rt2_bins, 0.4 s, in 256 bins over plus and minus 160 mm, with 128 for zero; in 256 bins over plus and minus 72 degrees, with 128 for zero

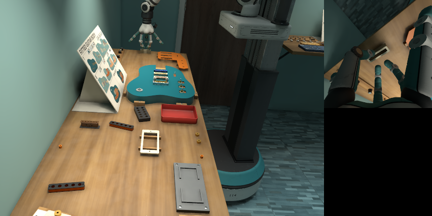R 584 -300 53, 0 0 -100, 10 99 0, 34, tips 0 -25 147, 111 -36 131, 15 20 146, -15 20 147, -112 -36 130. Base. Camera 682 1533 600, -12 -87 -49, -99 9 7

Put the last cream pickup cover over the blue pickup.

0 128 127 110 128 127 128 200 128 128 128 128 128 128 128 128 128 128 128 128 128 128 128 128 128 128
